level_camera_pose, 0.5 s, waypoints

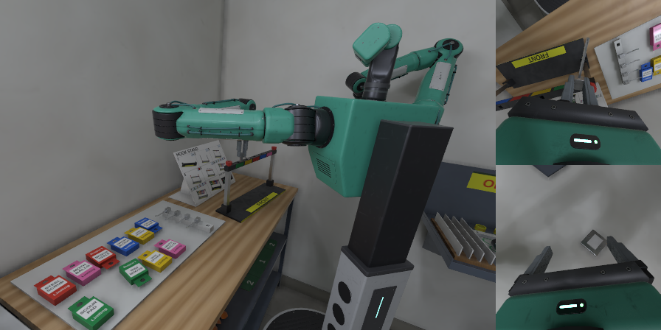R 612 56 1164, 69 57 44, -67 74 9, 110. L -4 286 1020, 0 100 -1, -87 -1 -50, 17. Base. Camera 608, 3 31 95, 100 -9 0
R653514541569557544433574509110 L499572505500600499413499450017 B500500500

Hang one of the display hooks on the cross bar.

L496575524500600499444499417000
